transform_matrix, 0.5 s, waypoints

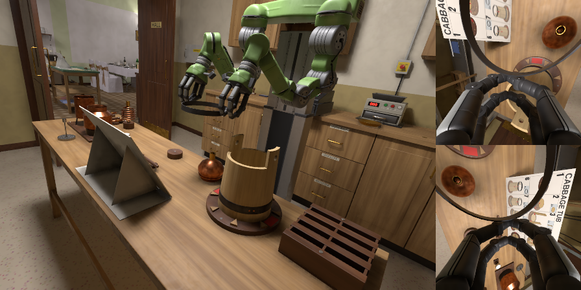R 579 -109 326, 45 -1 -89, 89 0 45, 0, tips 17 -3 145, 18 6 145, -18 3 145, -18 -6 145. L 578 114 325, 45 1 -89, -89 0 -45, 0, tips 18 3 145, 18 -6 145, -18 -4 146, -18 4 145. Base. Camera 1152 586 484, -71 -62 -35, -68 72 11
right matrix: 0.005 0.892 0.452 0.579 1.000 -0.002 -0.009 -0.109 -0.007 0.452 -0.892 0.326; gripper: 0.000; thumb: 0.017 -0.003 0.145; index: 0.018 0.006 0.145; middle: -0.018 0.003 0.145; ring: -0.018 -0.006 0.145
left matrix: 0.005 -0.893 0.451 0.578 -1.000 -0.003 0.005 0.114 -0.003 -0.451 -0.893 0.325; gripper: 0.000; thumb: 0.018 0.003 0.145; index: 0.018 -0.006 0.145; middle: -0.018 -0.004 0.146; ring: -0.018 0.004 0.145
base: 0.000 0.000 0.000

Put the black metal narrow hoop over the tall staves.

right matrix: -0.003 0.891 0.455 0.578 1.000 0.005 -0.004 -0.105 -0.006 0.455 -0.891 0.327; thumb: 0.019 0.028 0.123; index: 0.018 -0.038 0.109; middle: -0.018 -0.041 0.108; ring: -0.018 0.037 0.110
left matrix: 0.007 -0.891 0.454 0.578 -1.000 -0.006 0.003 0.110 0.000 -0.454 -0.891 0.326; thumb: 0.019 -0.028 0.122; index: 0.018 0.038 0.108; middle: -0.018 0.040 0.108; ring: -0.018 -0.039 0.108
